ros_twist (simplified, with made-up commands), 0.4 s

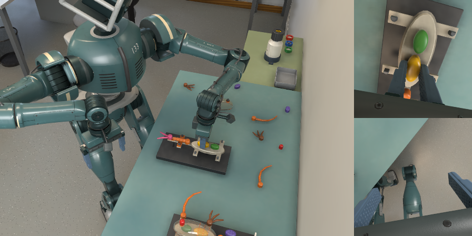R 329 -202 168, 0 -1 -100, 0 -100 1, 110. L 426 139 81, -1 -1 -100, 59 -81 0, 20. Base. Camera 1000 -435 1014, -56 44 -71, 61 79 1

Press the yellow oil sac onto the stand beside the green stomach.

right_twist: {linear: {x: 0.000, y: 0.000, z: 0.000}, angular: {x: 0.00, y: 0.00, z: 0.00}}
right_gripper: {position: 0.110}
left_twist: {linear: {x: -0.002, y: 0.001, z: 0.000}, angular: {x: 0.00, y: 0.00, z: 0.00}}
left_gripper: {position: 0.030}
cmd_vel: {linear: {x: 0.000, y: 0.000}, angular: {z: 0.000}}
